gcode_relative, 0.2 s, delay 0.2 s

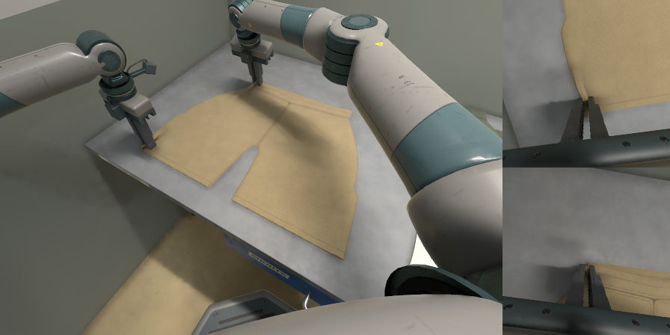R 864 -230 799, 22 -22 -95, -71 -71 0, 8. L 644 158 795, 0 0 -100, -73 -68 0, 11. Base. Head -14 53. Camera 128 -18 1283, 58 -15 -80, -25 -97 0

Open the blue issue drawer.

T1 G91 G1 X-2.2 Y-2.5 Z10.2 A0.0 B0.0 C0.0 S5.8
T2 G91 G1 X-4.2 Y-4.6 Z18.0 A0.0 B0.0 C0.0 S7.1
